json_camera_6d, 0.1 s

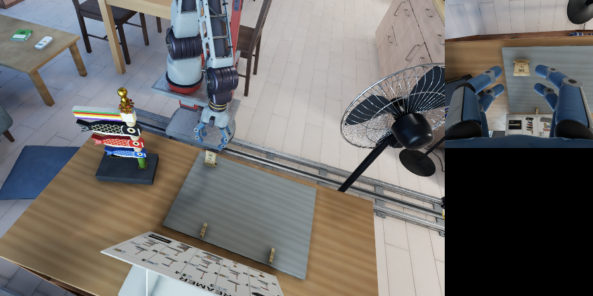R -36 -31 940, -14 68 72, 94 32 -12, 56, tips 18 -36 147, 18 36 147, -18 36 147, -18 -36 146. Base. Camera 854, 9 -62 -78
{"arm": {"position": [-0.036, -0.031, 0.940], "rotation": [0.311, -0.661, 0.683, 0.940, 0.318, -0.120], "gripper": 0.056, "thumb": [0.018, -0.036, 0.147], "index": [0.018, 0.036, 0.147], "middle": [-0.018, 0.036, 0.147], "ring": [-0.018, -0.036, 0.146]}, "base": [0.000, 0.000, 0.000]}

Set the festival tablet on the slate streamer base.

{"arm": {"position": [-0.034, -0.029, 0.942], "rotation": [0.324, -0.651, 0.687, 0.938, 0.316, -0.142], "gripper": 0.056, "thumb": [0.018, -0.036, 0.147], "index": [0.018, 0.036, 0.147], "middle": [-0.018, 0.036, 0.147], "ring": [-0.018, -0.036, 0.147]}, "base": [0.000, 0.000, 0.000]}
